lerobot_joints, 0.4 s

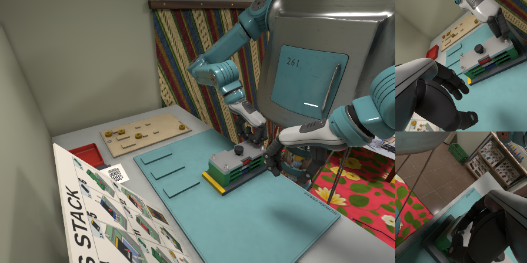R joints 46 32 -64 119 69 -72 -28, 313 -21 80, -1 0 -100, -17 98 0, 3, tips 18 33 107, 18 58 108, 7 44 67. L joints 35 43 -27 120 73 -83 -23, 414 171 152, 0 0 -100, -34 94 0, 33, tips 15 -23 125, 24 -71 126, 7 -71 125. Torso joints 322. Base. Camera 752 323 443, -49 -70 -52, -82 57 0
{"right_j1.pos": 46.3, "right_j2.pos": 31.5, "right_j3.pos": -63.6, "right_j4.pos": 119.4, "right_j5.pos": 68.6, "right_j6.pos": -71.8, "right_j7.pos": -28.1, "right_grip.pos": 3, "right_thumb_x.pos": 17.9, "right_thumb_y.pos": 32.7, "right_thumb_z.pos": 107.1, "right_index_x.pos": 18.3, "right_index_y.pos": 58.0, "right_index_z.pos": 107.6, "right_middle_x.pos": 6.5, "right_middle_y.pos": 43.7, "right_middle_z.pos": 66.9, "left_j1.pos": 35.4, "left_j2.pos": 42.8, "left_j3.pos": -26.6, "left_j4.pos": 119.8, "left_j5.pos": 72.6, "left_j6.pos": -83.4, "left_j7.pos": -22.8, "left_grip.pos": 34, "left_thumb_x.pos": 15.4, "left_thumb_y.pos": -23.1, "left_thumb_z.pos": 124.5, "left_index_x.pos": 23.9, "left_index_y.pos": -70.9, "left_index_z.pos": 125.9, "left_middle_x.pos": 6.6, "left_middle_y.pos": -70.8, "left_middle_z.pos": 125.4, "t1.pos": 321.8, "forward.pos": 0.0, "left.pos": 0.0, "turn_left.pos": 0.0}

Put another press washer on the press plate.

{"right_j1.pos": 46.2, "right_j2.pos": 31.6, "right_j3.pos": -63.7, "right_j4.pos": 119.2, "right_j5.pos": 68.4, "right_j6.pos": -71.6, "right_j7.pos": -28.2, "right_grip.pos": 6, "right_thumb_x.pos": 17.9, "right_thumb_y.pos": 30.1, "right_thumb_z.pos": 107.2, "right_index_x.pos": 18.3, "right_index_y.pos": 60.1, "right_index_z.pos": 107.7, "right_middle_x.pos": 6.5, "right_middle_y.pos": 43.6, "right_middle_z.pos": 66.2, "left_j1.pos": 35.4, "left_j2.pos": 42.8, "left_j3.pos": -26.6, "left_j4.pos": 119.8, "left_j5.pos": 72.6, "left_j6.pos": -83.3, "left_j7.pos": -22.8, "left_grip.pos": 34, "left_thumb_x.pos": 15.4, "left_thumb_y.pos": -23.2, "left_thumb_z.pos": 124.5, "left_index_x.pos": 23.8, "left_index_y.pos": -71.6, "left_index_z.pos": 125.9, "left_middle_x.pos": 6.6, "left_middle_y.pos": -70.6, "left_middle_z.pos": 125.3, "t1.pos": 321.8, "forward.pos": 0.0, "left.pos": 0.0, "turn_left.pos": 0.0}
